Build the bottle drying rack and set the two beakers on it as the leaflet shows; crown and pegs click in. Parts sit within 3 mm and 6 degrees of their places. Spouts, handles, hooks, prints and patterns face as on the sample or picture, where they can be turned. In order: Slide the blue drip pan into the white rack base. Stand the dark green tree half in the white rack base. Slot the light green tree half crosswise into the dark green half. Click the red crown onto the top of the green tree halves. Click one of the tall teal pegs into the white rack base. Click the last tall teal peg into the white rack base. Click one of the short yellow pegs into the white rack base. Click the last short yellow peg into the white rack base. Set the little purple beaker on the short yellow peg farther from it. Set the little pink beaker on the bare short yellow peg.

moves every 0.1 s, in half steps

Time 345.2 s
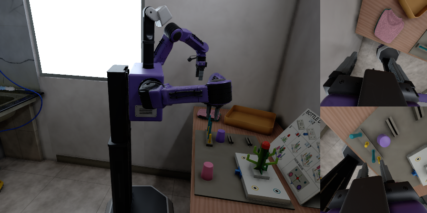C521 R576621518500600500580500441036e555556437 L574590631500600500504500400094e517508575

R500522500500500500494e503518498
R500544500e506530498
R500560500e507538500
R500568500e507542500
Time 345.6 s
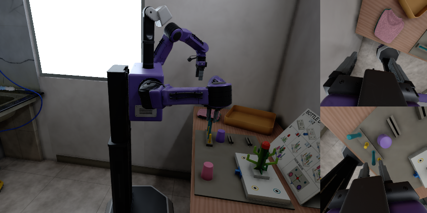C521 R576626518500600500580500441030e556560437 L574590631500600500504500400094e517508575

R500568500
R500554500
R500540500
hold
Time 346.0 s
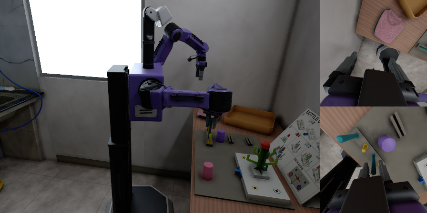C521 R576636518500600500581500441030e557565438 L574590631500600500504500400094e517508575

hold
hold
hold
R498500501500500500470
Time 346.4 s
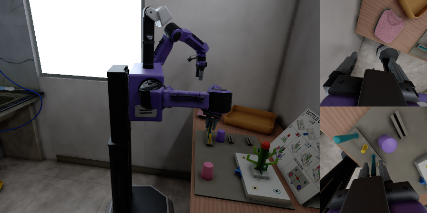C521 R576637518500600500581500441030e557566438 L574590631500600500504500400094e517508575

hold
hold
R500500500
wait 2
R500486500
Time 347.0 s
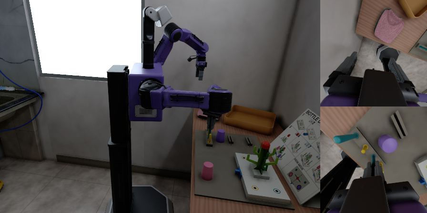C521 R576637518500600500581500441011e557566438 L574590631500600500504500400094e517508575

R499470498
R501436497e493466493
R499404491e487452487
R497372473500502500500e474436471
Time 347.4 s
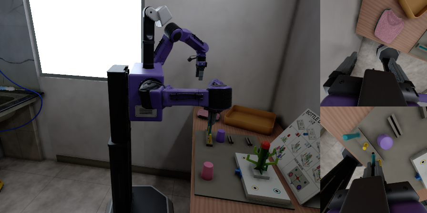C521 R576627517500600500580500441011e556561437 L574590631500600500504500400094e517508575

R494354451e459428453
R492354419500504500500e441432428
R492364388500506500500e425444411
R490388361498508501500e409464394
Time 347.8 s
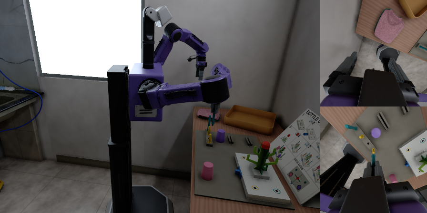C521 R575605505501600501579500438011e548551427 L574590631500600500504500400094e517508575

R493408340498508501500e399488389
R500432328498508501500e394508393
R509450320498510501500e395528401
R522466318498510501500
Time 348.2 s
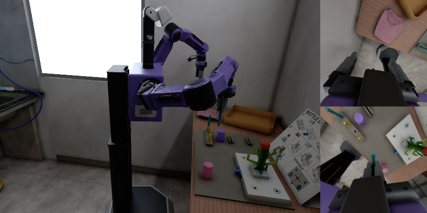C521 R575593478501600501576500435011e532551410 L574590631500600500504500400094e517508575

R536480318498510501500
R555492321498510501500
R572502326498510501500
R590512334498510501500
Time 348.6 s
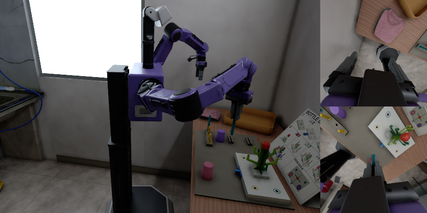C521 R584592451500600501572501431011e520557401 L574590631500600500504500400094e517508575

R605522343498510501500e506522498
R617536354497510499500e531520511
R624550364497510499500
R624570376497510499500
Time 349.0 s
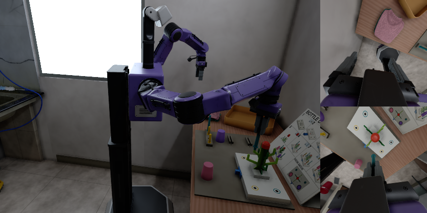C521 R602597429499600501568502427011e524559402 L574590631500600500504500400094e517508575

R619590389496508498500
R603610409496506498500
R582620427496504498500
R555616452498504497500e540540524
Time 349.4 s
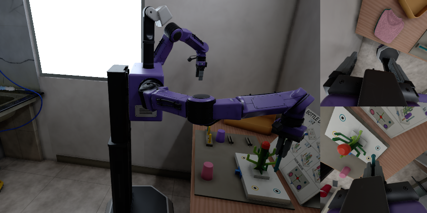C521 R618613415499600501566501425011e534563408 L574590631500600500504500400094e517508575

R532604469e523540514
R518580484e512532507
R508556490e507522503
R502532496
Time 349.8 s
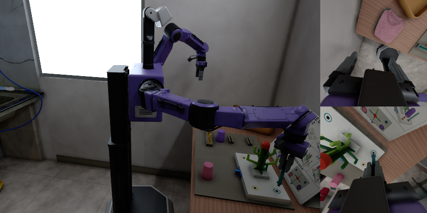C521 R621625412500600500565500424011e537568410 L574590631500600500504500400094e517508575

R500516500
hold
R500502500
hold
hold
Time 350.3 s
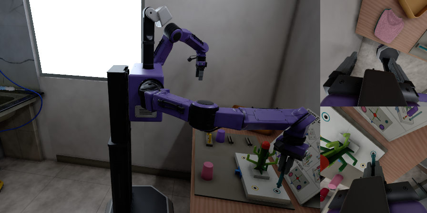C521 R621627412500600500565500424011e537569410 L574590631500600500504500400094e517508575

R500508500
R500516500
R500522500
R500520500
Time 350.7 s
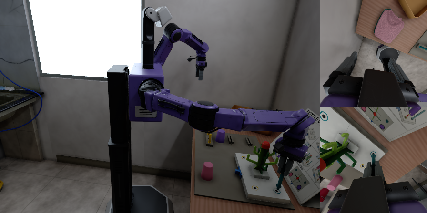C521 R621629412500600500565500424011e537569410 L574590631500600500504500400094e517508575

R498516501
R498512501
R498510501
R500508500
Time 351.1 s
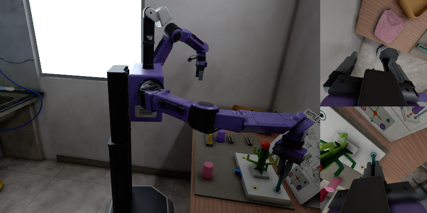C521 R621631412500600500565500424011e537570410 L574590631500600500504500400094e517508575

R500508500
R500510500
R500514500
R500516500
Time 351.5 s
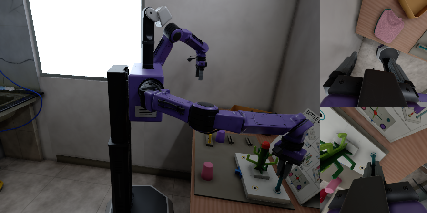C521 R621632412500600500565500424011e537570410 L574590631500600500504500400094e517508575

hold
hold
hold
hold
R502520499
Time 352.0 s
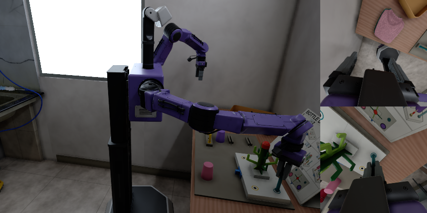C521 R621633412500600500565500424011e537571410 L573590631500600500504500400094e517508575

R501534497
R502542496
R502546496
R504542495
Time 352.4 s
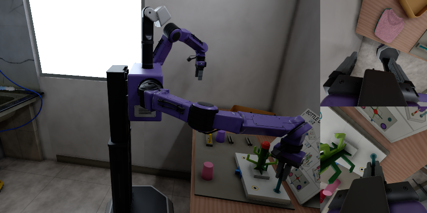C521 R621635412501600500565499424012e538571410 L573590631500600500504500400094e517508575

hold
R503540493499500503500
hold
R501530494
hold
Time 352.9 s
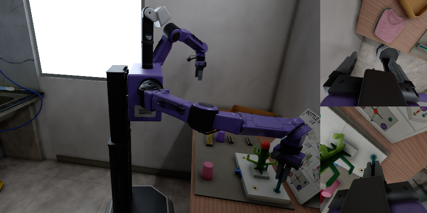C521 R621636412501600500565500424011e538572411 L573590631500600500504500400094e517508575

hold
R501520494
R499510496
R499502496
R499496496
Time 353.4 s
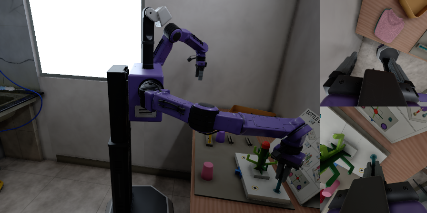C521 R621636412500600500565500424011e538572410 L573590631500600500504500400094e517508575

hold
R499494498
hold
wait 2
R499496498498500501517
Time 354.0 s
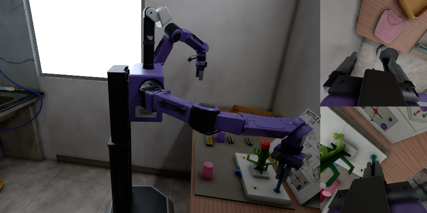C521 R621636412500600501565501424011e538571410 L574590631500600500504500400094e517508575

hold
hold
R500498500
R500486500e498504497
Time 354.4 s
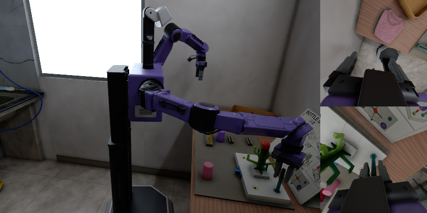C521 R621635412499600500565500424028e538571411 L574590631500600500504500400094e517508575

R500468500
R498436504
R496402512
R488372537
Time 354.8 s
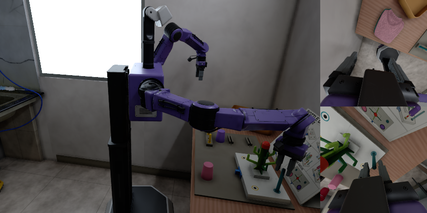C521 R621625413500600500565500424028e537569410 L574590630500600500504500400094e517508575

R479358566
R467366603500500500500e485452495
R458384630500500500503e490456499
R451410652e496462505
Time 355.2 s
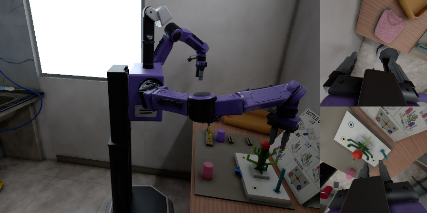C521 R616605429500600500565499424031e535561409 L574590631500600500504500400094e517508575

R445432665e502464511
R442454674e513464520
R441470680501500502503e520466527
R439482684e530466538
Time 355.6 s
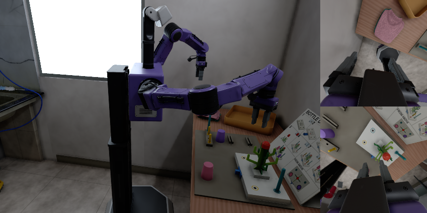C521 R608597455501600499565499424034e536556411 L574590631500600500504500400094e517508575

R440492685e539468549
R440498685e544464560
R440502685e549464571
R438502686e551466581
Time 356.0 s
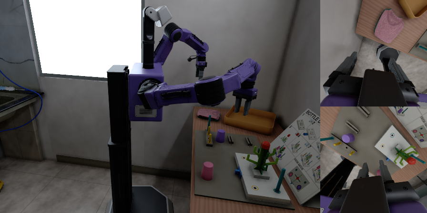C521 R599596484500600499565499424034e542550420 L574590631500600500504500400094e517508575

R438504686e554470594
R440508685e552470605
R439516684e551474617
R439532681e547486622
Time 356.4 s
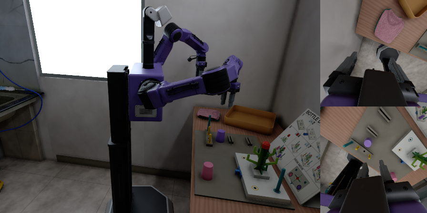C521 R589597512500600499565499424034e551545436 L574590631500600500504500400094e517508575

R442550674e544500626
R449574655e539518618
R458592630e535534604
R468598593e528544575
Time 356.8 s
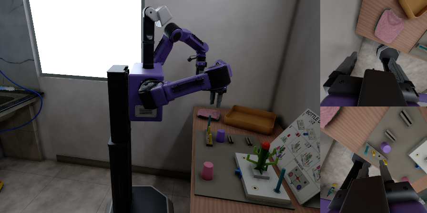C521 R582608536500600499565499424034e557546455 L574590631500600500504500400094e517508575

R479596559e522546548
R488578532e516540528
R494556516
R497532507
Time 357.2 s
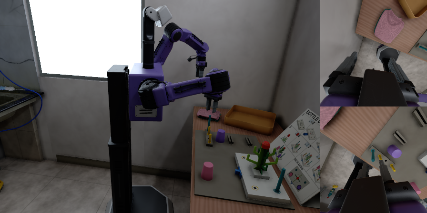C521 R580620542500600500565500424034e560552461 L574590631500600500504500400094e517508575

hold
hold
hold
hold
R500510500500500500496
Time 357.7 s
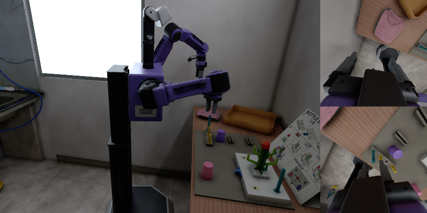C521 R580621542500600500565500424034e560553461 L574590631500600500504500400094e517508575

R500522500
R500544500
R500560500e508536502
R498568501
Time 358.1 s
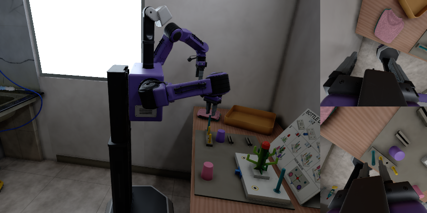C521 R580626542500600500565500424030e561555462 L574590631500600500504500400094e517508575

R500568500
R500554500
R500540500
hold
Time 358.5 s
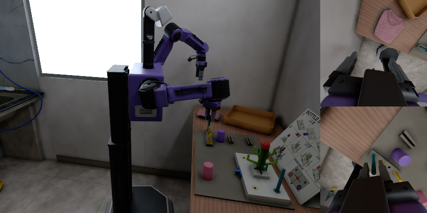C521 R580636542500600500565500424030e562561462 L574590631500600500504500400094e517508575

hold
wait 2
R500500500500500500470
hold
hold
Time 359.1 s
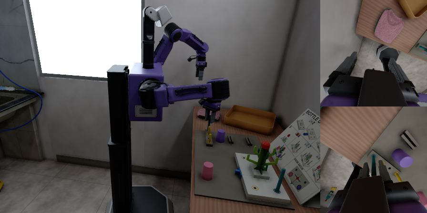C521 R580637542500600500565500424030e562561463 L574590631500600500504500400094e517508575

hold
hold
hold
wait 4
R499488498
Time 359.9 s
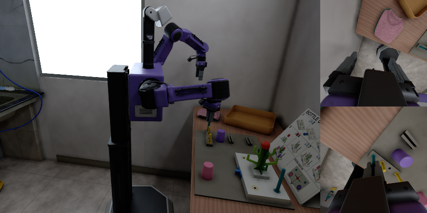C521 R580637542500600500565500424011e562561463 L574590631500600500504500400094e517508575

R499472498
R502442496e494472487
R507416488e491462482
R520398468500504500500e487454465
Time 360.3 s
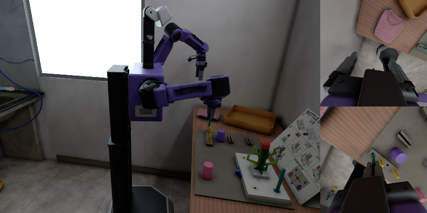C521 R580628541500600500565500424011e561558461 L574590631500600500504500400094e517508575

R537396443500506500500e482452447
R558410410500510500500e479462428
R575428381500514500500e476476413
R588452361498518501500e474488409
